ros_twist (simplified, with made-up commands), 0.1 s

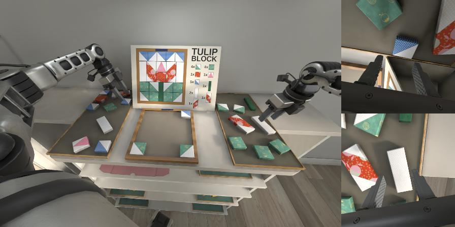R 625 -135 63, 14 13 -98, 65 -76 0, 49. L 459 504 64, 13 -34 -93, 93 38 -1, 56. Base. Head 29 42. Camera 113 41 411, 65 36 -67, 48 -87 0

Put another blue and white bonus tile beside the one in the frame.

right_twist: {linear: {x: 0.010, y: -0.002, z: -0.012}, angular: {x: 0.03, y: -0.01, z: 0.00}}
right_gripper: {position: 0.049}
left_twist: {linear: {x: 0.010, y: 0.006, z: -0.011}, angular: {x: 0.00, y: 0.00, z: 0.00}}
left_gripper: {position: 0.056}
cmd_vel: {linear: {x: 0.000, y: 0.000}, angular: {z: 0.00}}
head: {pan: 0.00, tilt: 0.00}
